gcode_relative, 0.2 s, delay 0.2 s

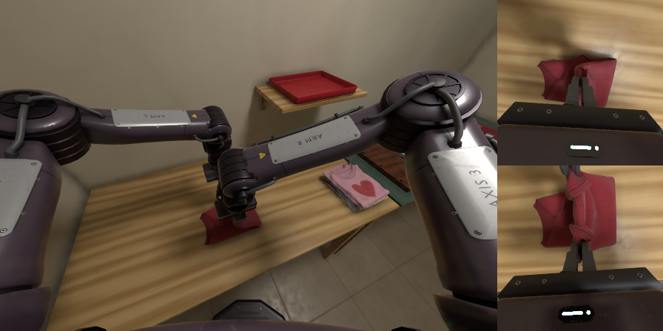R 411 48 136, 24 9 -97, 36 -93 0, 7. L 526 97 135, 0 0 -100, 37 -93 0, 4. Base. Head 0 45. Camera 137 3 642, 70 0 -71, 0 -100 0

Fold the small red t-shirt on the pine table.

T1 G91 G1 X0.1 Y-0.3 Z0.0 A0.0 B0.0 C0.0 S5.6
T2 G91 G1 X0.2 Y0.0 Z0.5 A0.0 B0.0 C0.0 S1.1
